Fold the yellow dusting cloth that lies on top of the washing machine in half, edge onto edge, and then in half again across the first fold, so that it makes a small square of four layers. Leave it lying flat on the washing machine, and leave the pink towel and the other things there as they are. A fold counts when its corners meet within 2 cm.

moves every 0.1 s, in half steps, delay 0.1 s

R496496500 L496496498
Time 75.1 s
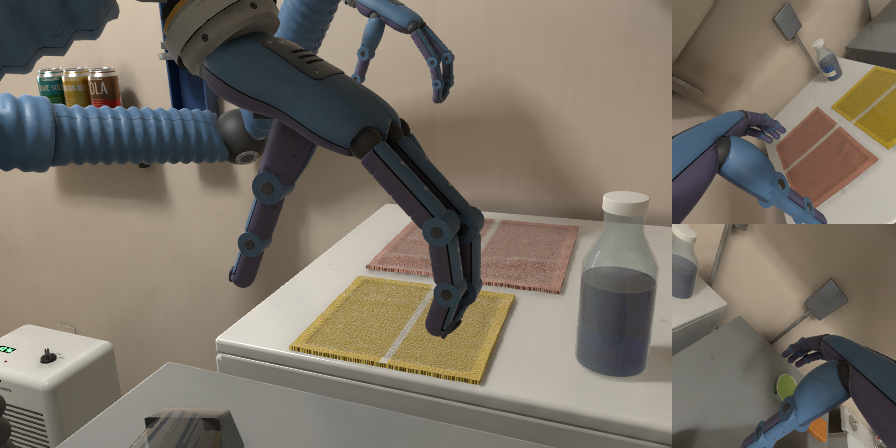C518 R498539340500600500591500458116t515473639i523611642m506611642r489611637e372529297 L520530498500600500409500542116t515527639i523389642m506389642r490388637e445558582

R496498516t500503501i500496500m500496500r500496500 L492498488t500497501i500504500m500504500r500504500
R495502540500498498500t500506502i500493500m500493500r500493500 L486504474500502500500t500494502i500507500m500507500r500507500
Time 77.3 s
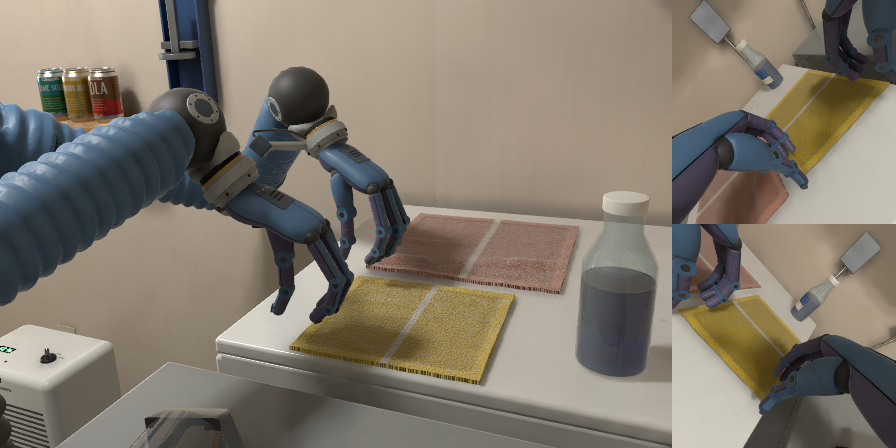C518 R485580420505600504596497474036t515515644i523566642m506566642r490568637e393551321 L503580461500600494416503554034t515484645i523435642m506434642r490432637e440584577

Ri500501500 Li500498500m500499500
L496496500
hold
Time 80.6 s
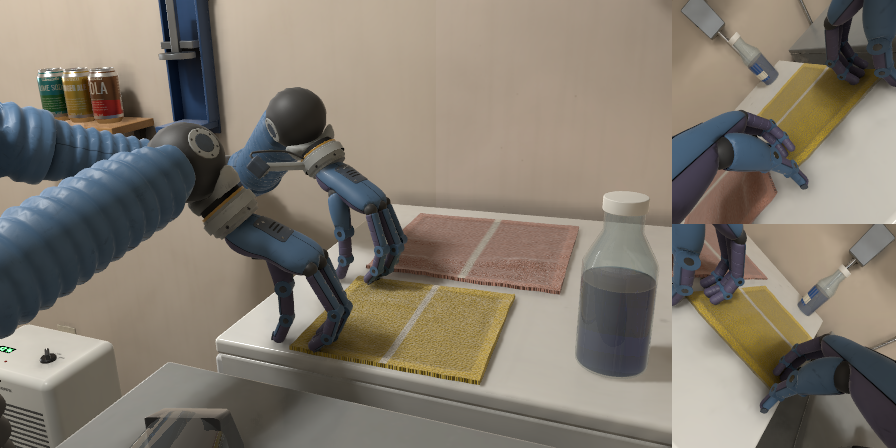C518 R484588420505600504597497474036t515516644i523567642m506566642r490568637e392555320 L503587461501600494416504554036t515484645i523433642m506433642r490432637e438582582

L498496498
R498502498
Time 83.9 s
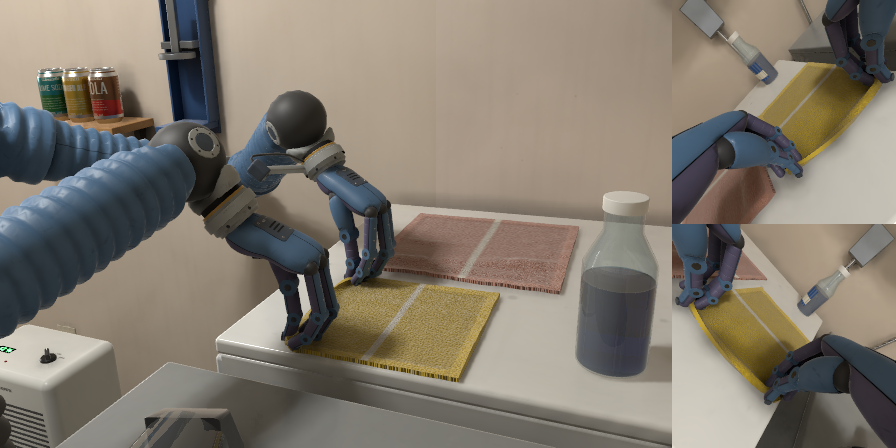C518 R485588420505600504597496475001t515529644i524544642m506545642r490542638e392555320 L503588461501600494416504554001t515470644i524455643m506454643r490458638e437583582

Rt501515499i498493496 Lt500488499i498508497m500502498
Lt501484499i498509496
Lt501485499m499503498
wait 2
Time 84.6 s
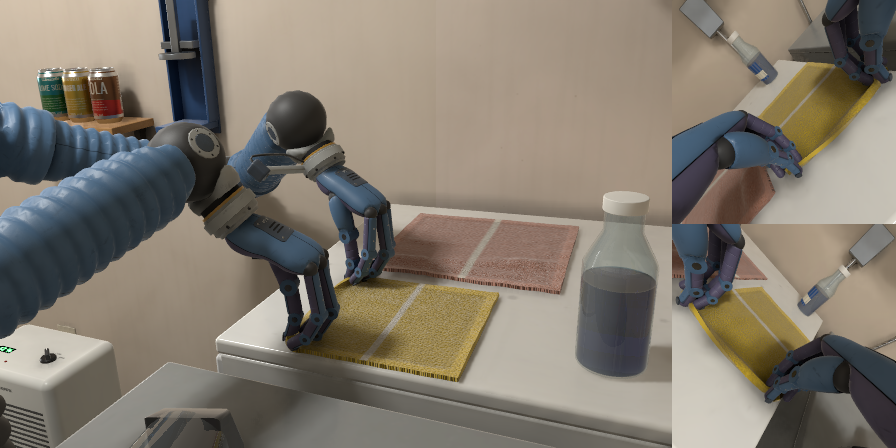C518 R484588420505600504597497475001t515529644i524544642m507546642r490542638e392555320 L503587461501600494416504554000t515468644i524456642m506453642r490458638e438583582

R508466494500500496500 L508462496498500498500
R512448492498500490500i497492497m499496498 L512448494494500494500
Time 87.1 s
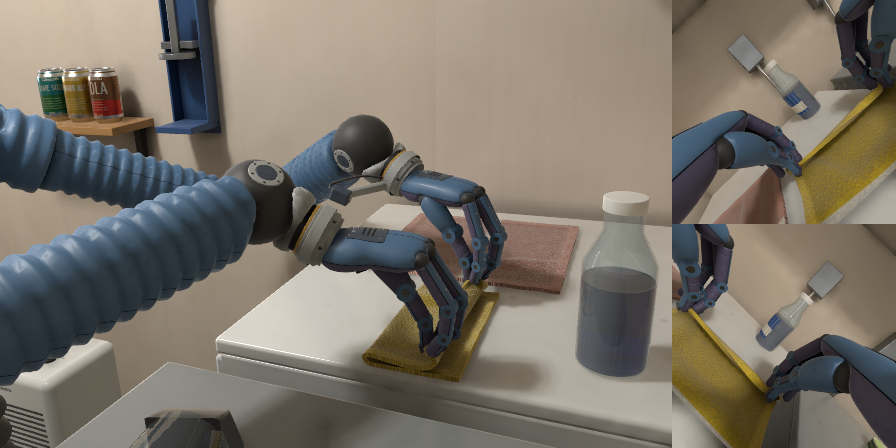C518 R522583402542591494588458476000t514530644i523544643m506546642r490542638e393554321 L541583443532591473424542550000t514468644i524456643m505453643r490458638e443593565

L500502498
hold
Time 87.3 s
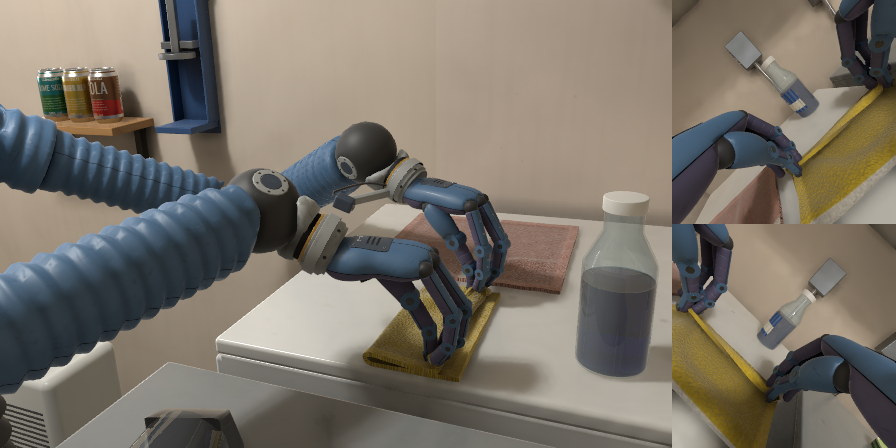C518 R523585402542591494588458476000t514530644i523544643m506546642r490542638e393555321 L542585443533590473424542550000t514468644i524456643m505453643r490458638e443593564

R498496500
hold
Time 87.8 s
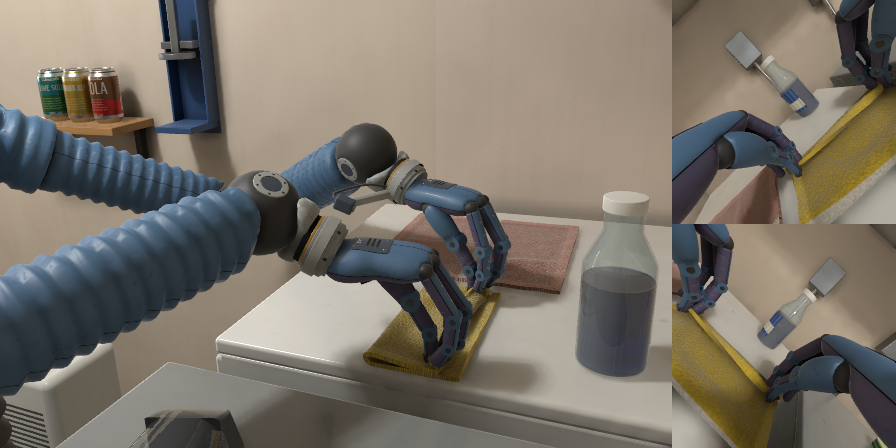C518 R523585402542591494588458476000t514530644i523544643m506546642r490542638e393555321 L542585443533590473424542550000t514468644i524456643m505453643r490458638e443593564

R506490496t501490501i500515500m500512499r500522500 L506490496t500512501i500485500m501484500r500478500
R508488496t501485500i501520500m500518500 L508486496t501518501i500480500m500483500
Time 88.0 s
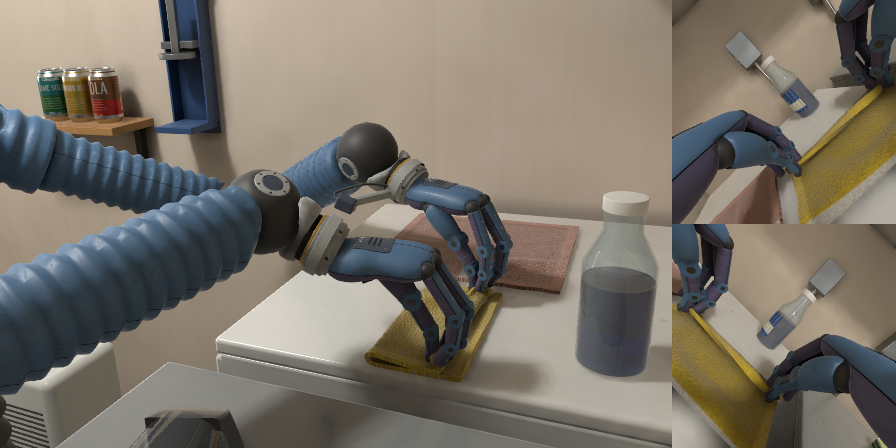C518 R523584402542591494588458476001t514531644i523546643m506547642r490544637e393555321 L542584443533590473424542550000t514466644i524453642m506451642r490456637e444593564

R506480496t500485500i500518500m500515500r500511499 L506480496t500517500i499482500m500487500r500489499
R502472496t500493499i500510499r500508500 L504474496500502500500t500508500i499491500r500492500
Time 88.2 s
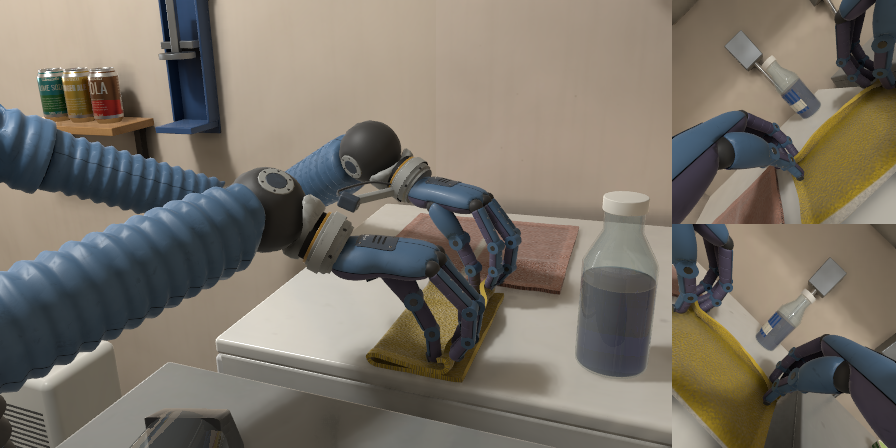C518 R524584401542591494588458476020t515523645i523558643m506558642r490560638e393554322 L543583442533590473424542550021t515477645i524442642m506439642r490440638e444593563

R498464492500498502500r500505500 L500472498502510500500r500495500
R496458488500496504500i499500500e500486498 L498474500506522500500
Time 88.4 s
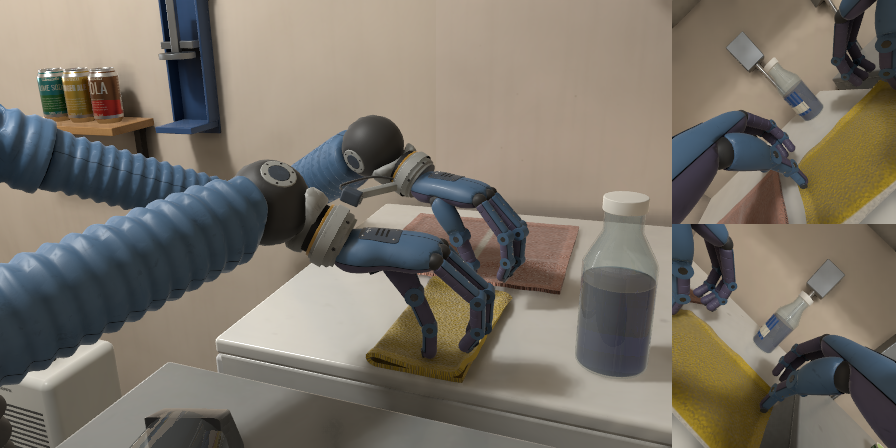C518 R525580401542591494588458476036t515516644i523567642m506566642r490565637e394551321 L544581442532591472425542551036t515484644i523433642m506433642r490435637e446591562

R492454476500492508500i500499500 L496474502510540502500
R486454464500490512500 L496474504512554502500
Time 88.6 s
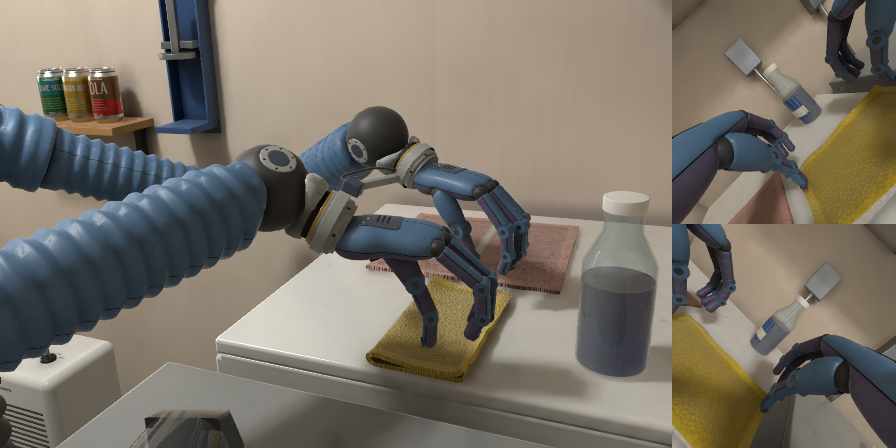C518 R524576400540592495589460478035t515517644i523567642m506567642r490568637e393549320 L544578442529592472431540560036t515484645i523433642m506433642r490432637e447586563

R481456454500490512500 L492472506512560502500
R479462454500488514500 L488476508514562502500
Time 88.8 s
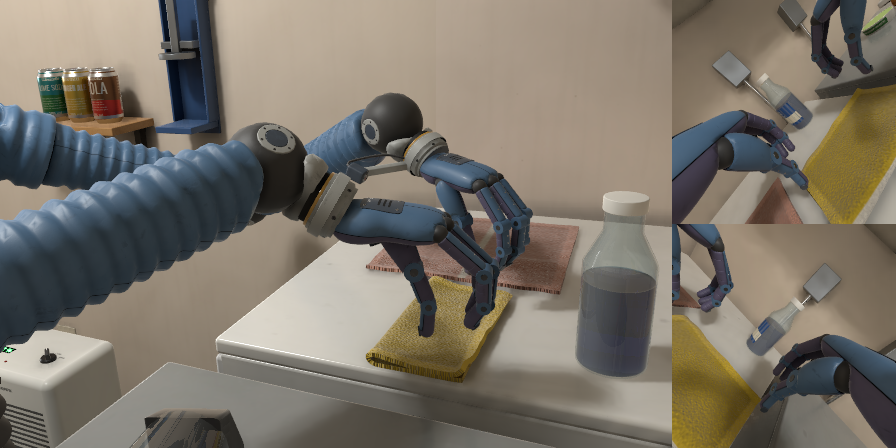C518 R523572395536593496592464482035t515517644i523567642m506567642r490568637e390545316 L543576443522593471445537575036t515484645i523433642m506433642r490432637e449582563

R479466450498488514500 L484484508514564502500
R479470448498488514500 L480492508514564504500
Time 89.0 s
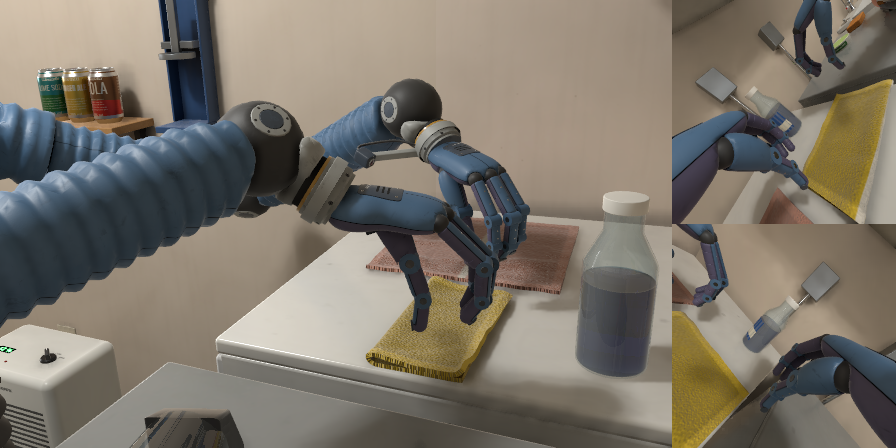C518 R521569392532595497593468485035t515517644i523567642m506567642r490568637e389543314 L542575444517594472459533585036t515484645i523433642m506433642r490432637e450580562

R479474446500488514500 L480500510514564504500
R477478446500488514500 L482506510514562502500
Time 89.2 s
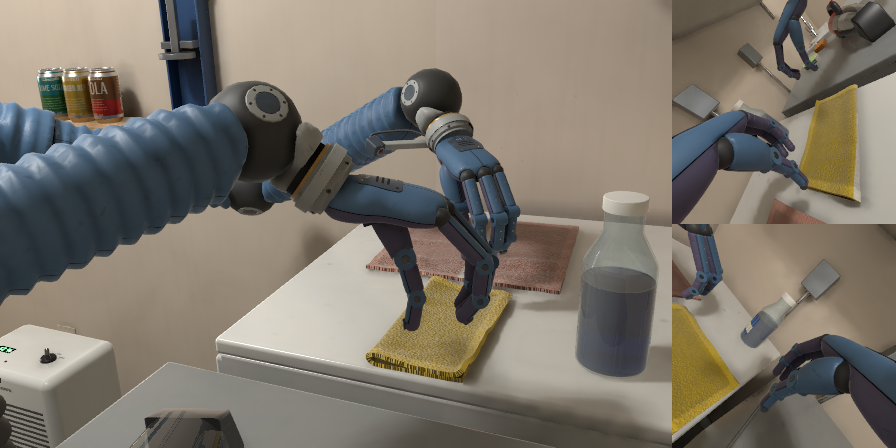C518 R519566386527596498596473489035t515517644i523567642m506567642r490568637e386540311 L540574445509596473480528594036t515485645i523433642m506433642r490432637e453578559

R475482444500488512500 L486514504516562502500
R477484446500488512500 L490516502516560502500
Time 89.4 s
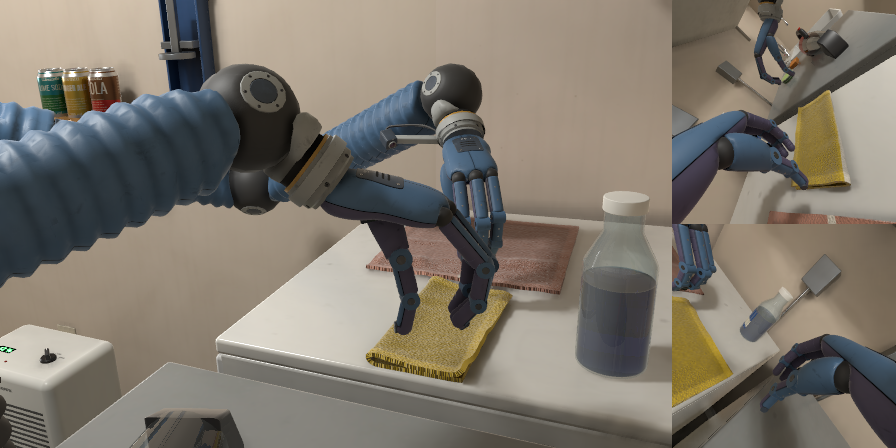C518 R517564380522597499597478494035t515517644i523567642m506567642r490568637e384538308 L538575446503597477503523597036t515485645i523433642m506433642r490432637e455577554

R481490456500492510500 L492514500512550502500
R486492470500494508500 L496510500510536502500
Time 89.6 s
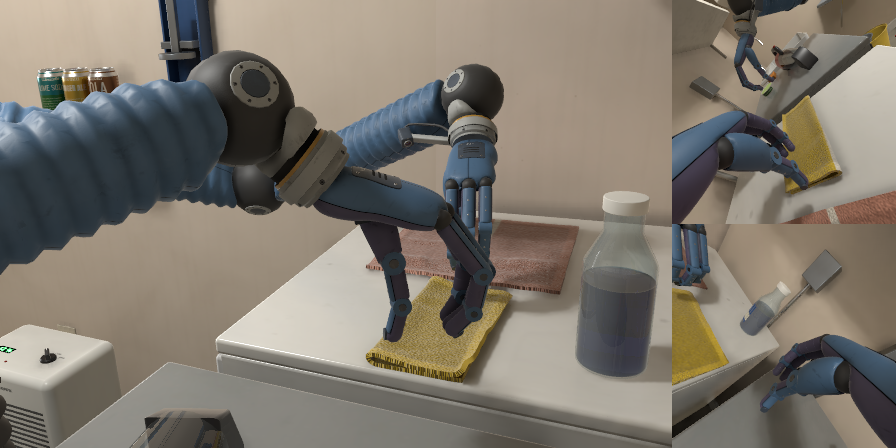C518 R514563374518598500598482498035t515517644i523567642m506567642r490568637e381537305 L537577447498598482525518595036t515485645i523433642m506433642r490432637e458575548

R490494484 L498504500506518502500
hold
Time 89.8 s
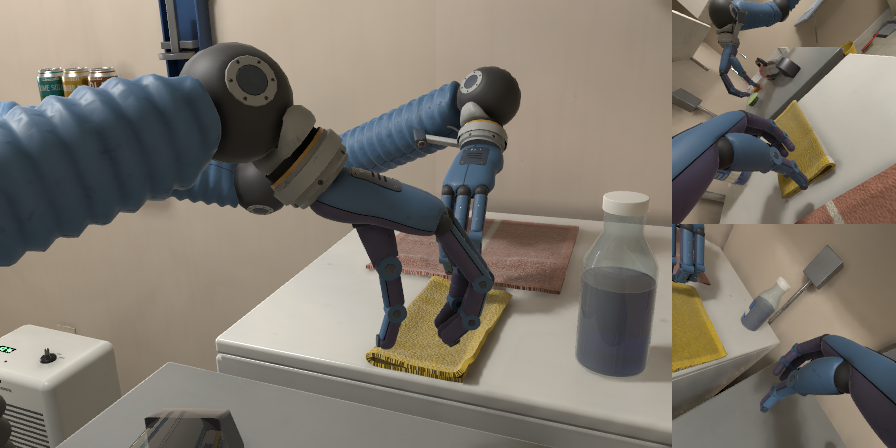C518 R513563371515599500599485501035t515517644i523567642m506567642r490568637e379536303 L536579447495599486538515591036t515485645i523433642m506433642r490432637e460573543

L496496500502500500500
R498498500
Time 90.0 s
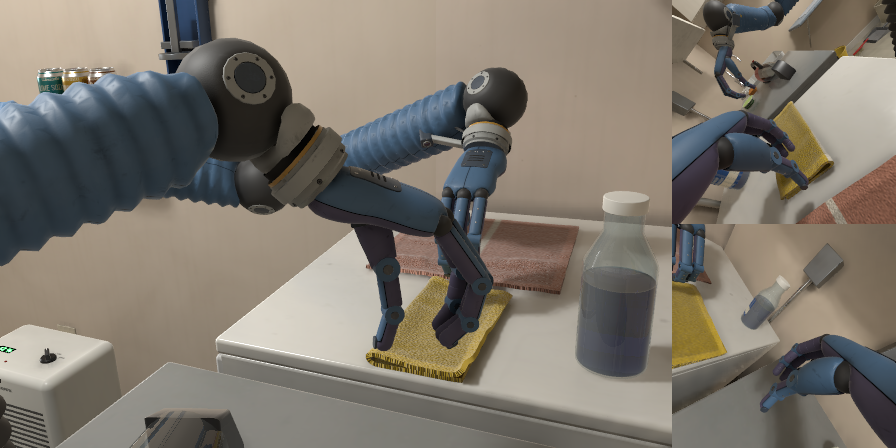C518 R512563370514599500599486501035t515517644i523567642m506567642r490568637e379536303 L536579447494599487540515590036t515485645i523433642m506433642r490432637e461573542

hold
hold
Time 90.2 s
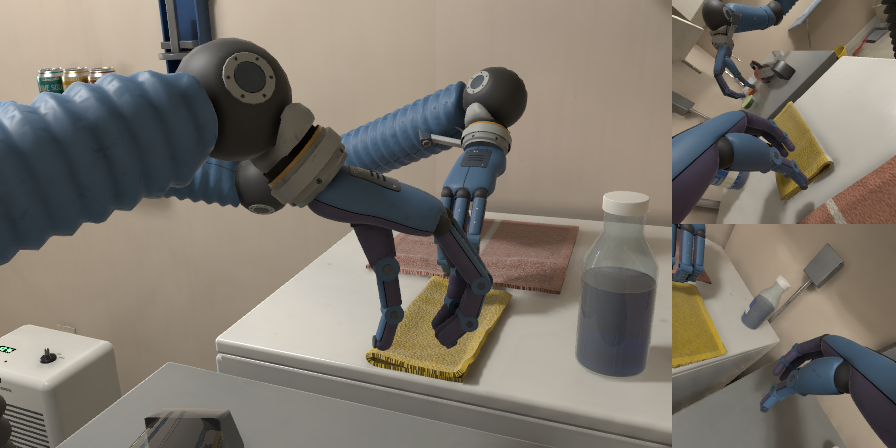C518 R512563371514599500599486501035t515517644i523567642m506567642r490568637e379536303 L536579447494599487540514590036t515485645i523433642m506433642r490432637e461572542

L498496500
hold
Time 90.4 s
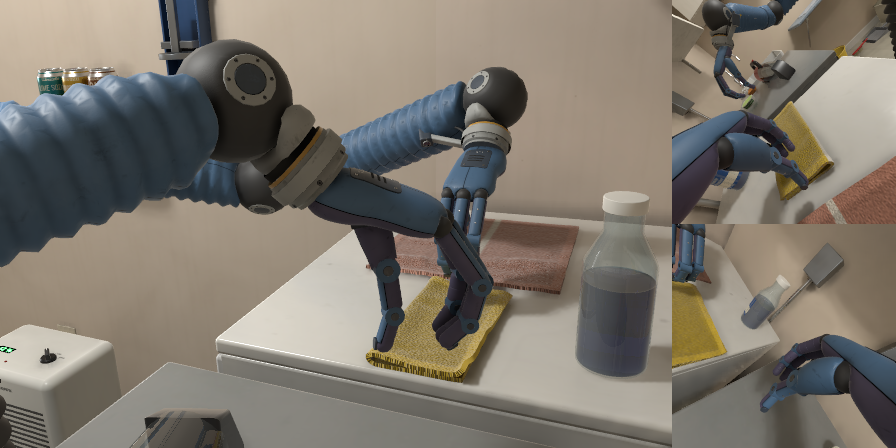C518 R512563370514599500599486501035t515517644i523567642m506567642r490568637e379536303 L536579447494599487540514590036t515485645i523433642m506433642r490432637e461572542

hold
L498498500
hold
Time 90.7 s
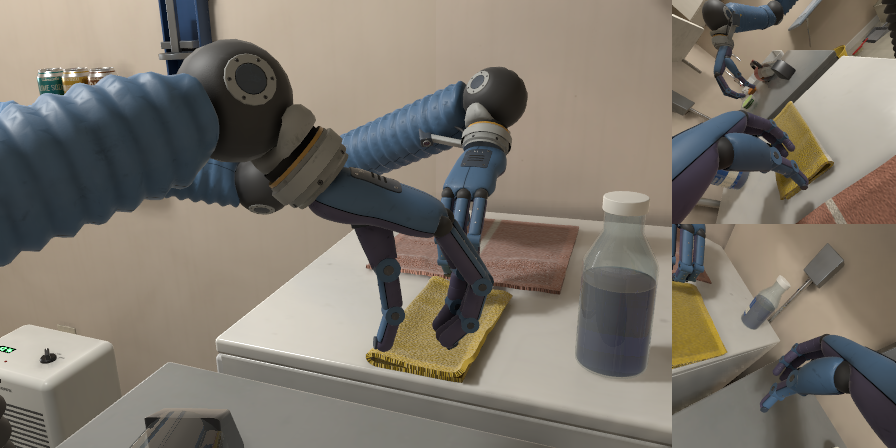C518 R512563371514599500599486501035t515517644i523567642m506567642r490568637e379536303 L536579447494599487540514591036t515485645i523433642m506433642r490432637e461572542

hold
L502498496
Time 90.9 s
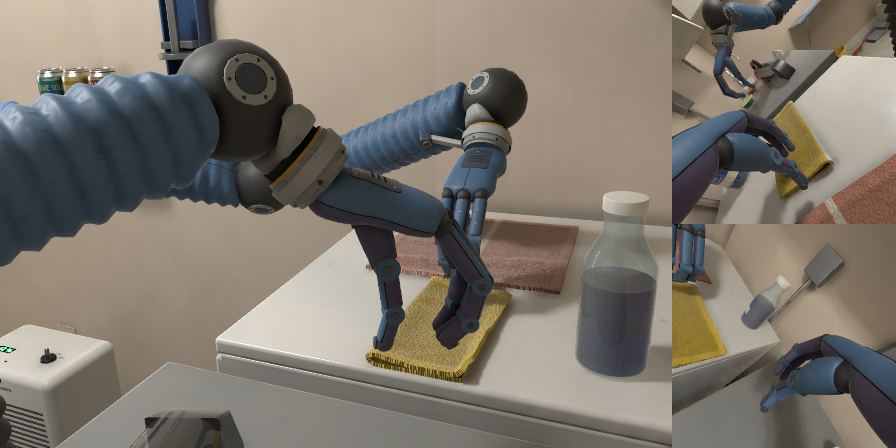C518 R512563371514599500599486501035t515517644i523567642m506567642r490568637e379536303 L536580447494599487540514591036t515485645i523433642m506433642r490432637e461573542

L512502490500502498500
L514512488500504498500
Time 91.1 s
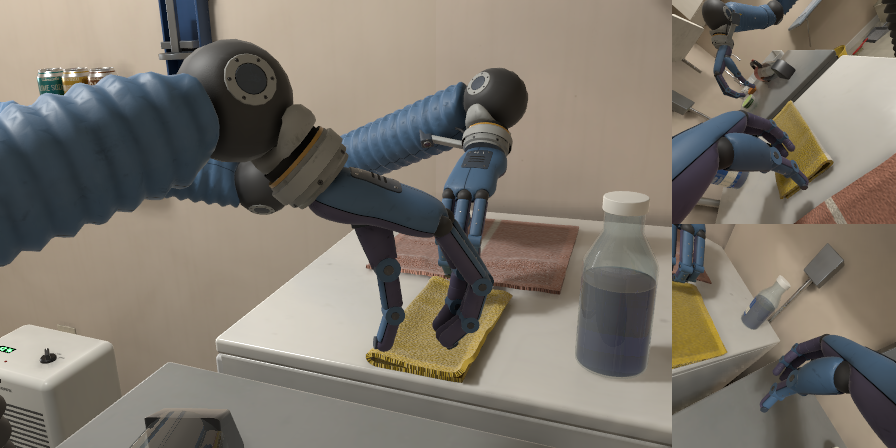C518 R512563371514599500599486501035t515517644i523567642m506567642r490568637e379536303 L537580447494599487540514591036t515485645i523433642m506433642r490432637e461573541

L506522492500502500500
L498526498
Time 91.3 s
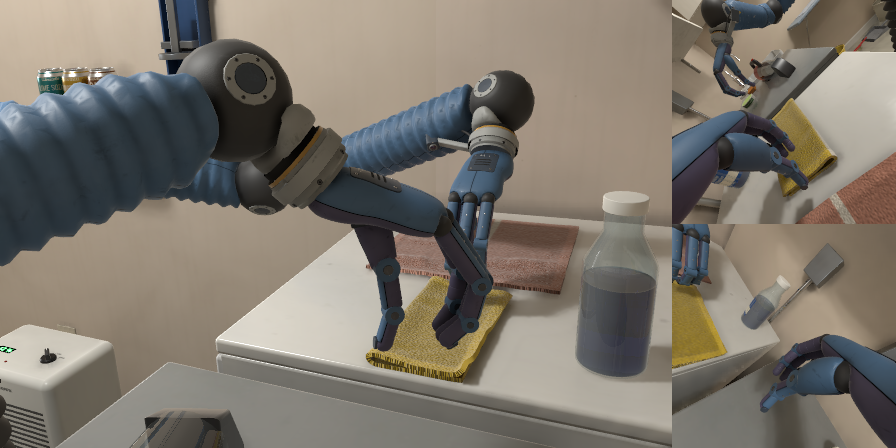C518 R512563371514599500599486501035t515517644i523567642m506567642r490568637e379536303 L539581446495599487541514590036t515485645i523433642m506433642r490432637e461572539

L498522500
R496496500 L498514500
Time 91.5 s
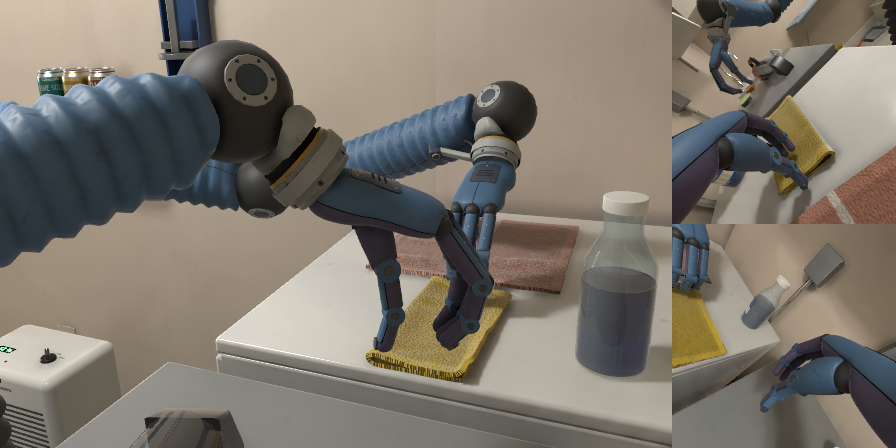C518 R512563371514599500599486501035t515517644i523567642m506567642r490568637e379536303 L539585446494599487542514590036t515485645i523433642m506433642r490432637e461574539

L496506498
L496498498
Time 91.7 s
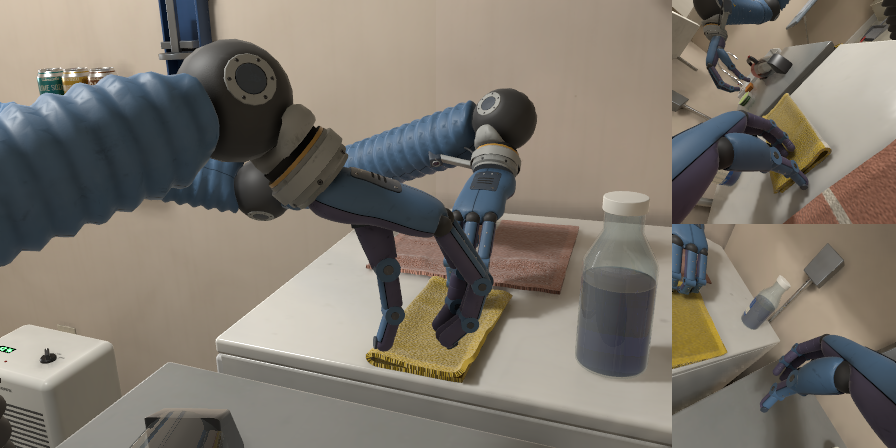C518 R512563371514599500599486501035t515517644i523567642m506567642r490568637e379536303 L539587446494599487542514590036t515485645i523433642m506433642r490432637e461575539

hold
L498498498t500499500
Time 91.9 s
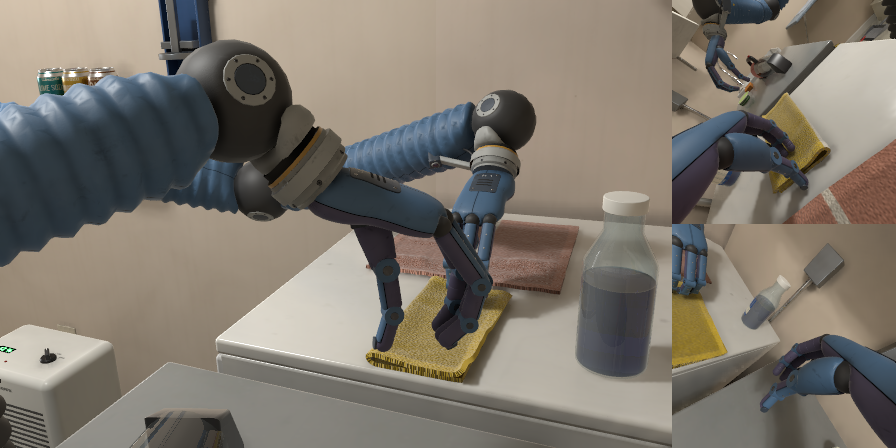C518 R512563371514599500599486501035t515517644i523567642m506567642r490568637e379536303 L539587445494599487542514590037t515485645i523433642m506433642r490432637e461575539

L498500498
L496500500
hold
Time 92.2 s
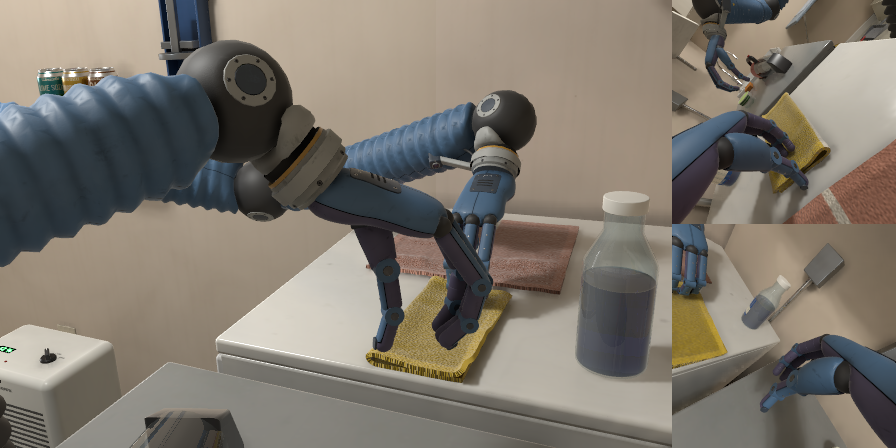C518 R512563371514599500599486501035t515517644i523567642m506567642r490568637e379536303 L539587445494599487542514590037t515485644i523433642m506433642r490432637e461575539

Lt501499500
hold
Lt501499500
Lt500496500i500504500m500503500r500503500
Lt500495500i500505500m500505500r500505500
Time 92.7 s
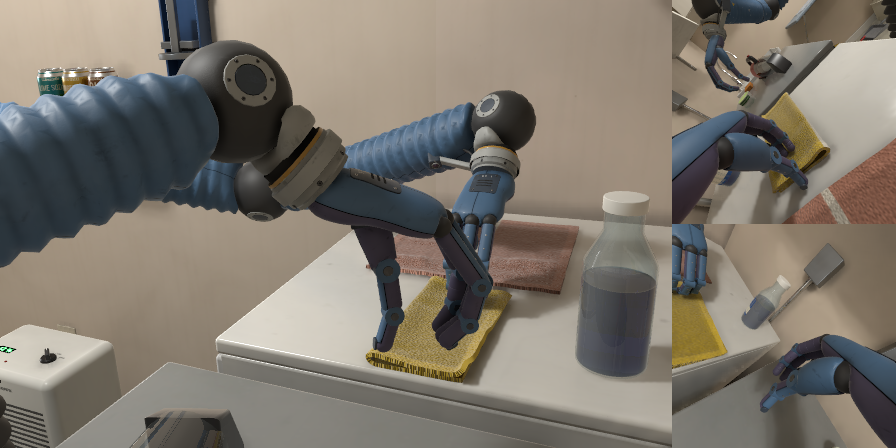C518 R512563371514599500599486501035t515517644i523567642m506567642r490568637e379536303 L539587446494599487542514590036t515484644i523433642m506433642r490432637e461575539

Lt500495500i500505500
Lt500495500i500505500m500505500r500505500
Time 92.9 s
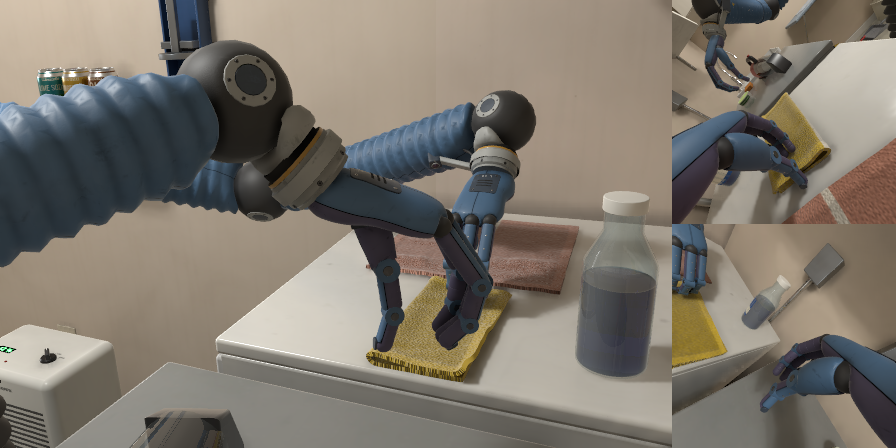C518 R512563371514599500599486501035t515517644i523567642m506567642r490568637e379536303 L539587446494599487542514590032t514482644i523436642m506435642r490435637e461575539

Lt500495500i500505500m500505500r500505500
Lt500495500i500506500m500505500r500505500
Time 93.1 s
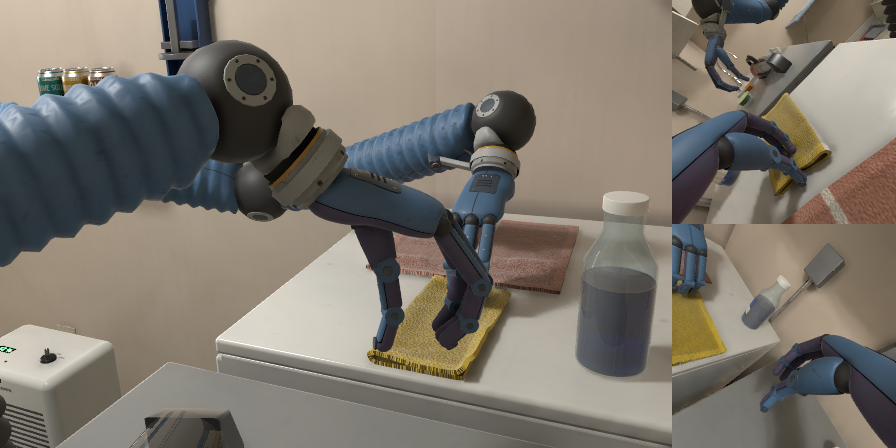C518 R512563371514599500599486501035t515517644i523567642m506567642r490568637e379536303 L539587446494599487542514590026t514480644i523439642m506439642r490438637e461575539

Lt501495500i500506500m500505500r500505500
Lt501495500i500506500m500505500r500505500
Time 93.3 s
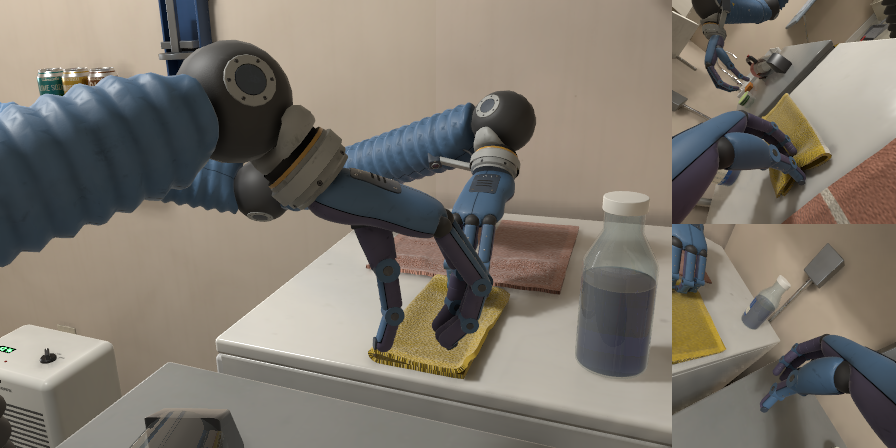C518 R512563371514599500599486501035t515517644i523567642m506567642r490568637e379536303 L539587446494599487542514590020t514477644i523442643m506442642r490442637e461575539

L498498498t500495500i500506500m500505500r500505500
Lt500495499m500505500r500505500
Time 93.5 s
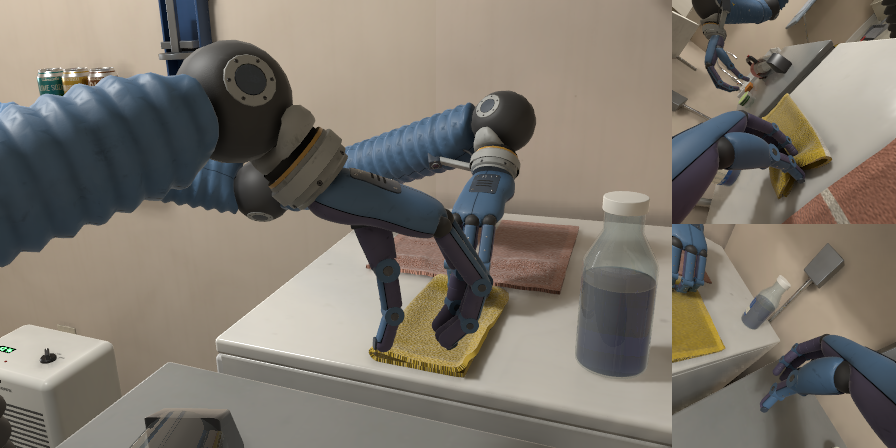C518 R512563371514599500599486501035t515517644i523567642m506567642r490568637e379536303 L539587446494599487542514590016t515476644i523445643m506444642r490444637e461575539

Lt500495499
Lt500495500
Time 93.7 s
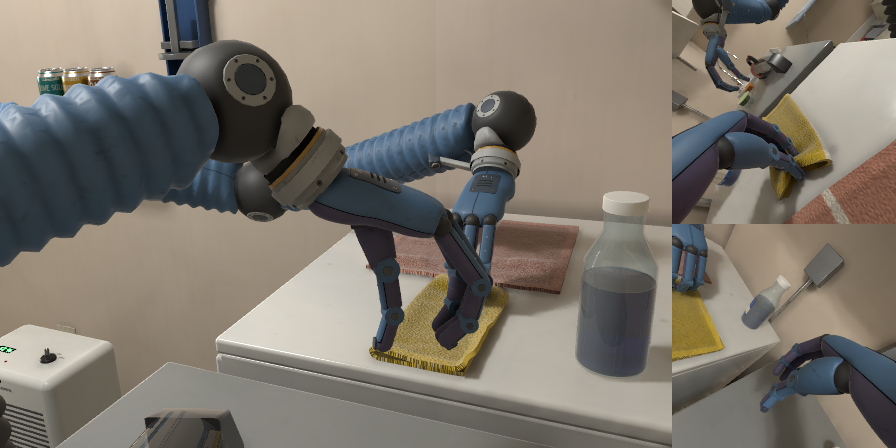C518 R512563371514599500599486501035t515517644i523567642m506567642r490568637e379536303 L539587445494599487542514590011t515474644i523447643m506447642r490447637e461575539

Lt500498500i500504498r500502500
Lt500493500i499507498m500503499r500505500
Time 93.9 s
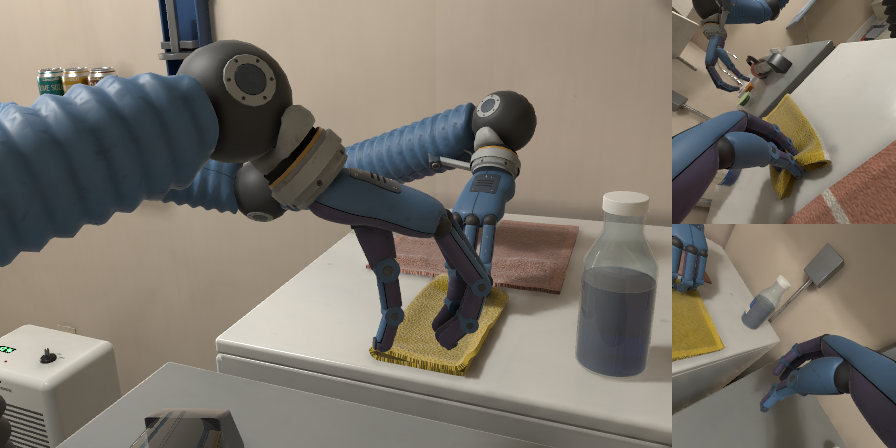C518 R512563371514599500599486501035t515517644i523567642m506567642r490568637e379536303 L539587445494599487542514590009t515471644i523447643m506447643r490449637e461575539

Lt501488499i498509496m500504498r500505500
Lt501486499
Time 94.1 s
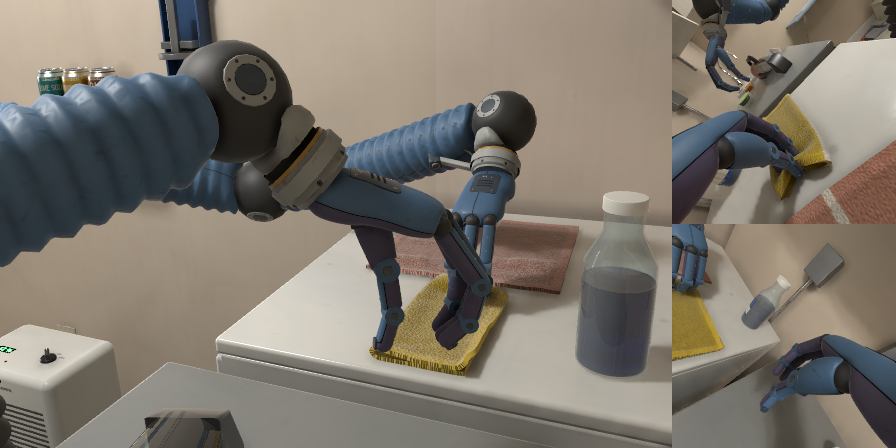C518 R512563371514599500599486501035t515517644i523567642m506567642r490568637e379536303 L539587445494599487542514590007t514470644i523448643m506448642r490453638e461575539

Li498509496m499505498r500502500
Li499509497r500502500
L496492498t501489500
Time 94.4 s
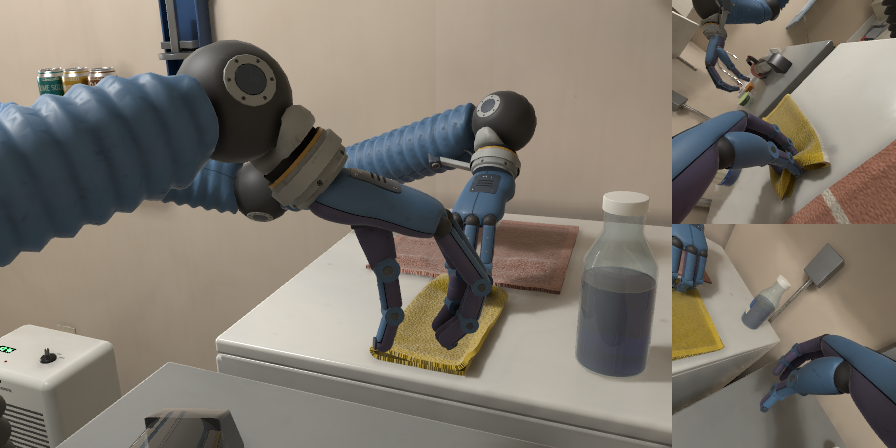C518 R512563371514599500599486501035t515517644i523567642m506567642r490568637e379536303 L539587445494599487542514590006t514469644i523448643m506448642r490454638e461575539

L494478494t501490500i499508497
L492462490498500500500t501491500
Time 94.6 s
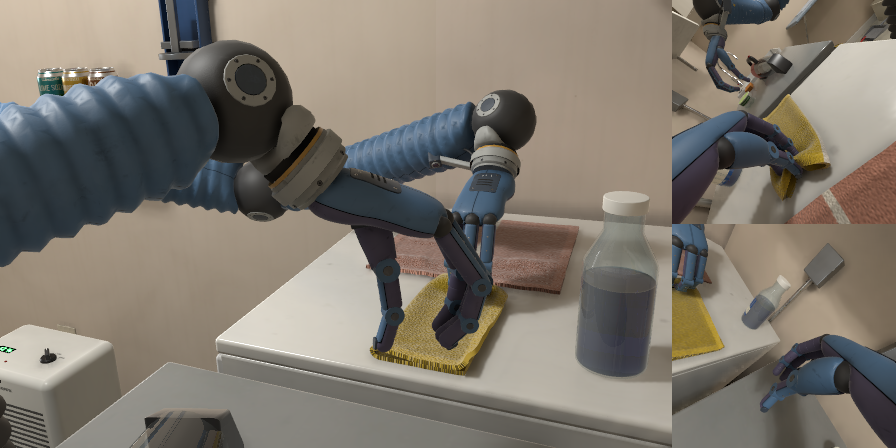C518 R512563371514599500599486501035t515517644i523567642m506567642r490568637e379536303 L539587445494599487542514590005t514469644i524449643m506448642r490455638e461575539

L490448484492500504500t501492500m500504499
L492454486490500504500i498507497
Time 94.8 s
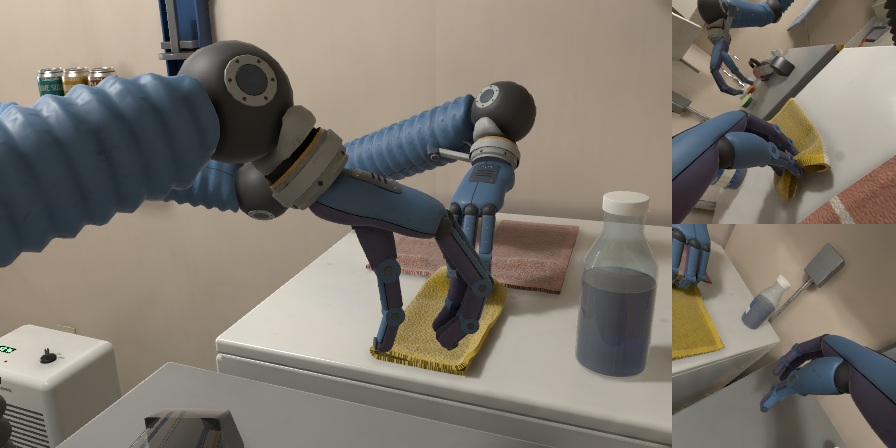C518 R512563371514599500599486501035t515517644i523567642m506567642r490568637e379536303 L538582444494599486541516590005t514469644i524449643m506448642r490455638e461574538

L496474492
hold
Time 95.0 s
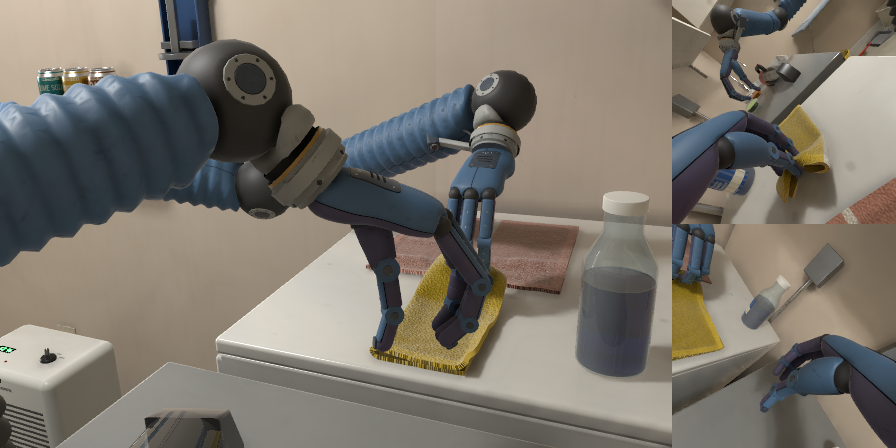C518 R512563371514599500599486501035t515517644i523567642m506567642r490568637e379536303 L538578442492598482541519589005t514469644i524449643m506448643r490455638e462573537

Lt501491499
Lm500504498
L496496500
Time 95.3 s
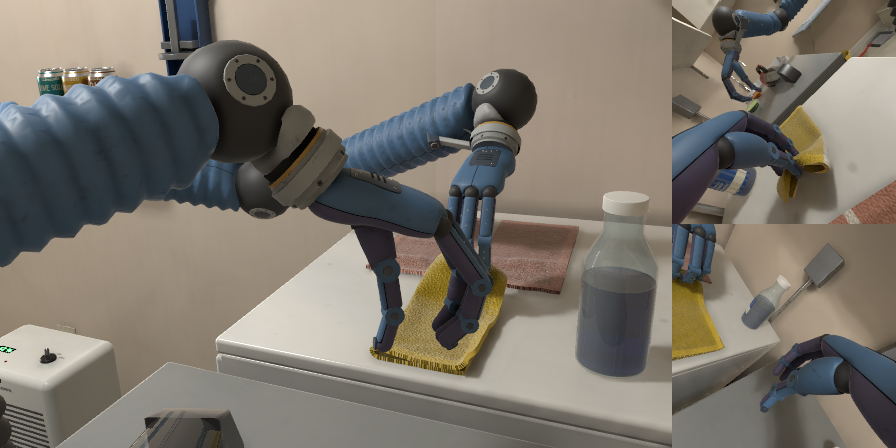C518 R512563371514599500599486501035t515517644i523567642m506567642r490568637e379536303 L538578442492598482541519589005t514469644i523449643m506448643r490455638e462573537

L494490496498500502500
L492476486494500504500t501493500i499506498r500501500
L486466474488500506500t501494500m500503499
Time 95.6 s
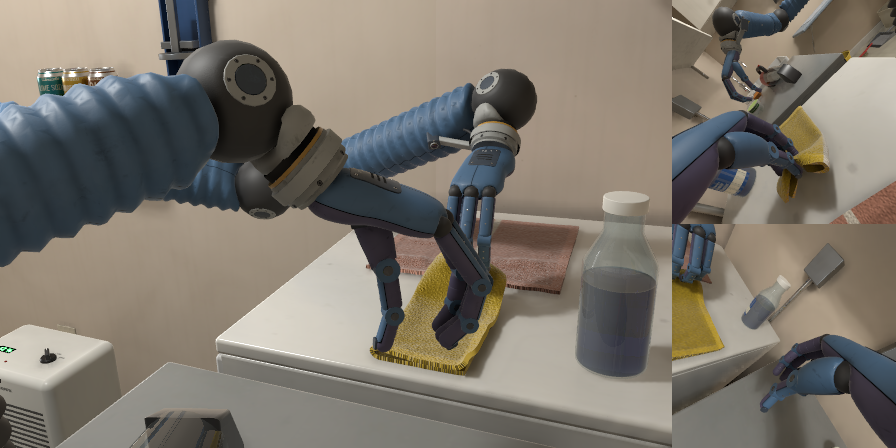C518 R512563371514599500599486501035t515517644i523567642m506567642r490568637e379536303 L537577442491598481541521589005t514469644i523449643m506449643r490455638e462573536

L479464462484500506500t501495500
L475472452482502508500i499505498
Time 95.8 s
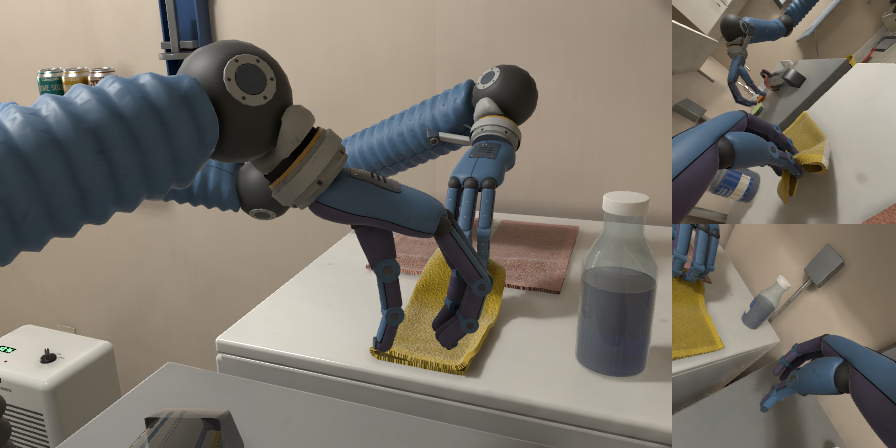C518 R512563371514599500599486501035t515517644i523567642m506567642r490568637e379536303 L536574439489597478541525588005t514469644i524449643m506449643r490456638e462574535

L473482446482502508500t501495500e500518470
L471496444480502508500t501496500e496526472
